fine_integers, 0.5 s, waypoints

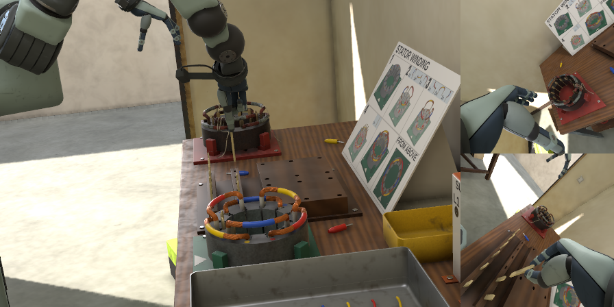R 423 -230 193, -1 0 -100, 45 89 -1, 1, tips 13 28 104, 13 47 106, 6 36 61, -8 34 54. L 424 235 297, 1 0 -100, -100 0 -1, 81, tips 13 10 103, 18 -89 104, 3 -89 105, -11 -90 102. Base. Camera -48 -1507 574, 32 89 -31, 92 -37 -10
42326,-23023,19318,-7198,-30477,74,131,1267,2794,10443,1335,4730,10591,569,3639,6124,-831,3375,5433,42435,23543,29734,-22164,22182,-85,8060,1262,1028,10332,1774,-8899,10427,335,-8948,10526,-1055,-9013,10209,0,0,0

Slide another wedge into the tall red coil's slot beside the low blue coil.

36001,-37765,18950,-16123,-26849,-138,0,1288,2967,10470,1342,4546,10536,567,3637,6112,-832,3375,5424,42389,23376,29785,-22152,22168,-66,8060,1261,1028,10332,1774,-8899,10427,335,-8948,10526,-1055,-9013,10209,-3,1,5
